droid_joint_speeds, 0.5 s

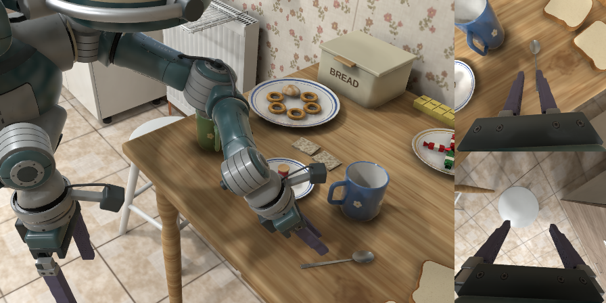R joints 94 12 -88 87 -87 88 25, 345 3 875, 3 8 -100, 78 -63 -3, 80. L joints 64 42 -69 75 -146 90 93, 463 377 799, 27 54 -80, 89 -45 -1, 24. Torso joints 453. Camera 792 -99 1438, -60 49 -62, 62 78 2

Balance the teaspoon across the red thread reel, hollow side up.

[0.00, 0.00, 0.00, 0.00, 0.00, 0.00, 0.00, 0.00, -0.03, -0.19, -0.03, -0.55, -0.04, -0.38, -0.17, 0.70, 0.000]
